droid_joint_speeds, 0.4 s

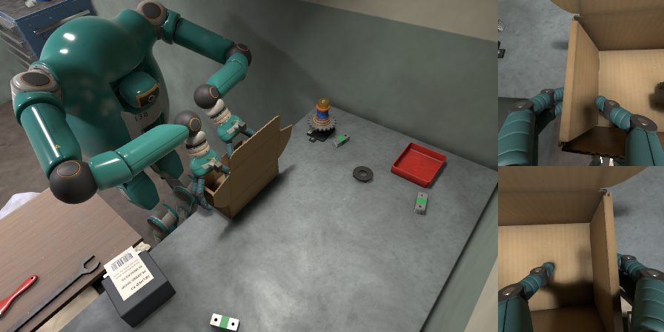R joints 79 49 -74 111 -122 90 4, 476 -147 874, 32 -17 -93, -26 -96 9, 79, tips 0 -49 146, 12 48 147, -12 47 147. L joints 69 31 -61 109 -145 96 -26, 493 30 882, 52 1 -85, -24 -96 -16, 38, tips 0 29 144, 12 -26 146, -12 -26 146. Torso joints 474. Base. Camera 896 -593 1614, -38 57 -72, 88 46 -10

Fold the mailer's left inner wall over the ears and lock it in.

[0.00, 0.00, 0.00, 0.00, 0.00, 0.00, 0.00, 0.31, 0.000, 0.000, 0.000, 0.000, 0.000, 0.000, 0.000, 0.000, 0.000, 0.19, 0.01, -0.28, -0.03, 0.05, 0.01, 0.16, 0.78, 0.000, -0.008, 0.000, 0.000, 0.012, 0.001, 0.000, 0.009, 0.000, 0.000, 0.000, 0.000, 0.000]
